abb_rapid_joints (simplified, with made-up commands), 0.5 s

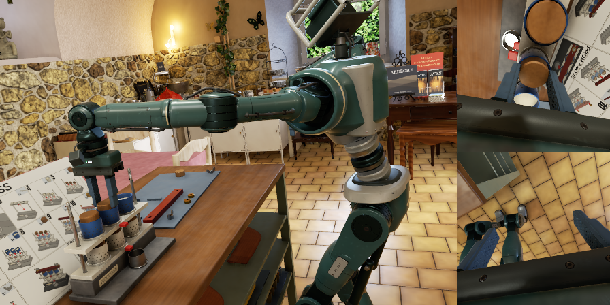R joints -28 116 18 125 102 -67 43, 349 -330 982, 0 0 -100, 0 -100 0, 110. L joints 116 74 -114 49 -85 94 -102, 404 675 1043, 0 0 -100, 97 26 0, 39. Torso joints 413. Base. Camera -354 1191 1341, 57 -79 -25, -82 -55 -13
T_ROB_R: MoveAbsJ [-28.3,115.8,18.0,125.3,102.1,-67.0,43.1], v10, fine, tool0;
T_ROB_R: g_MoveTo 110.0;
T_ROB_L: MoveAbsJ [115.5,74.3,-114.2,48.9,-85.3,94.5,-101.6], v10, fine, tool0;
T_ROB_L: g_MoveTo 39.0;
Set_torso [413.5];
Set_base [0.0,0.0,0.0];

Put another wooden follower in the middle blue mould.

T_ROB_L: MoveAbsJ [115.3,74.4,-114.1,49.2,-85.3,94.2,-101.4], v10, fine, tool0;
T_ROB_L: g_MoveTo 51.0;
Set_base [0.0,-0.1,0.0];
